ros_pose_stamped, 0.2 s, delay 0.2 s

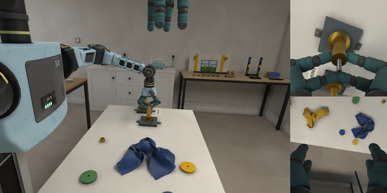R 396 -112 502, 0 0 -100, 0 100 0, 112, tips 19 -66 131, 19 66 131, -19 66 131, -19 -66 131. L 435 464 81, 0 -1 -100, -99 -14 0, 16, tips 19 17 109, 19 -16 109, -19 -7 104, -19 7 104. Base. Camera 331 -474 475, 8 94 -32, 100 -8 3
right_pose: {position: {x: 0.3958, y: -0.1117, z: 0.5018}, orientation: {x: 0.000, y: -1.000, z: 0.001, w: 0.001}}
right_gripper: {position: 0.1117}
right_thumb: {thumb_x: 0.0186, thumb_y: -0.0658, thumb_z: 0.1312}
right_index: {index_x: 0.0186, index_y: 0.0657, index_z: 0.1312}
right_middle: {middle_x: -0.0186, middle_y: 0.0657, middle_z: 0.1312}
right_ring: {ring_x: -0.0186, ring_y: -0.0657, ring_z: 0.1312}
left_pose: {position: {x: 0.4354, y: 0.4640, z: 0.0806}, orientation: {x: 0.756, y: -0.654, z: 0.004, w: 0.002}}
left_gripper: {position: 0.0164}
left_thumb: {thumb_x: 0.0186, thumb_y: 0.0169, thumb_z: 0.1089}
left_index: {index_x: 0.0186, index_y: -0.0157, index_z: 0.1089}
left_middle: {middle_x: -0.0186, middle_y: -0.0066, middle_z: 0.1044}
left_ring: {ring_x: -0.0186, ring_y: 0.0066, ring_z: 0.1044}
base: {forward: 0.0000, left: 0.0000, turn_left: 0.000}

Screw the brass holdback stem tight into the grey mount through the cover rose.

right_pose: {position: {x: 0.3958, y: -0.1116, z: 0.5018}, orientation: {x: 0.000, y: -1.000, z: 0.001, w: 0.001}}
left_pose: {position: {x: 0.4390, y: 0.4633, z: 0.0796}, orientation: {x: 0.707, y: -0.707, z: 0.002, w: -0.001}}
left_gripper: {position: 0.0010}
left_thumb: {thumb_x: 0.0186, thumb_y: 0.0098, thumb_z: 0.1048}
left_index: {index_x: 0.0186, index_y: -0.0038, index_z: 0.1011}
left_middle: {middle_x: -0.0186, middle_y: -0.0051, middle_z: 0.1033}
left_ring: {ring_x: -0.0186, ring_y: 0.0050, ring_z: 0.1030}
base: {forward: -0.0001, left: -0.0001, turn_left: 0.000}
